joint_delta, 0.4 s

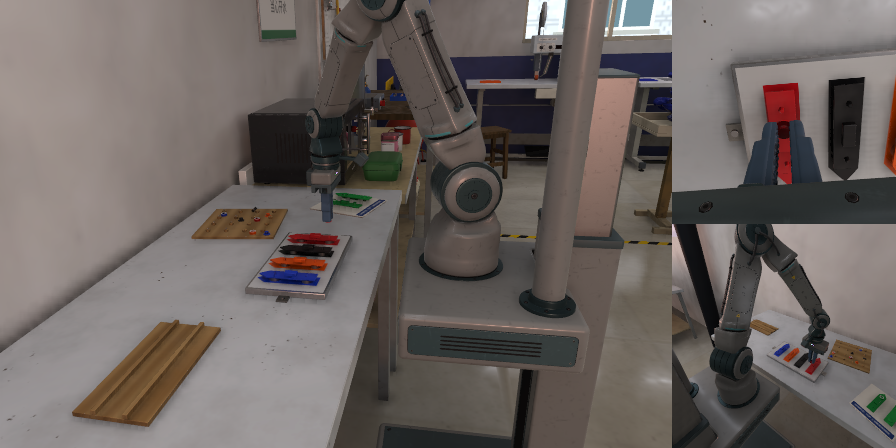R joints -12 18 -46 133 23 36 -50, 367 -169 85, 1 0 -100, 2 100 0, 9. Torso joints 486. Base. Camera 127 945 499, 18 -92 -36, -98 -18 -3

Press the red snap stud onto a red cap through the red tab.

R553541551510559457443491 B500500500
